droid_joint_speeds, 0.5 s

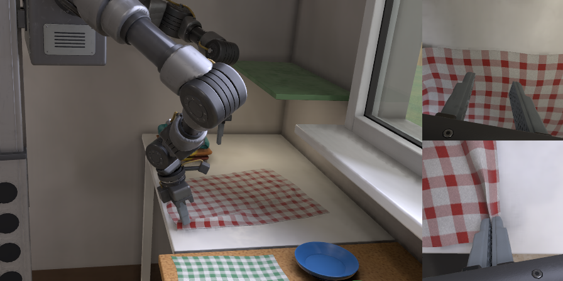R joints 54 51 -122 118 -17 -58 -58, 318 -300 768, 31 1 -95, 4 -100 0, 2. L joints 75 -3 -103 69 -73 -9 66, 504 1 872, -2 -1 -100, 100 -10 -2, 44. Torso joints 846. Base. Camera -91 -1375 1386, 38 87 -32, 93 -37 8

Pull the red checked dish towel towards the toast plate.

[-0.03, -0.03, 0.01, 0.03, -0.06, -0.07, 0.11, 0.99, 0.04, -0.02, -0.09, 0.02, 0.06, 0.04, 0.19, 0.60, 0.000, 0.000, 0.000, 0.000]
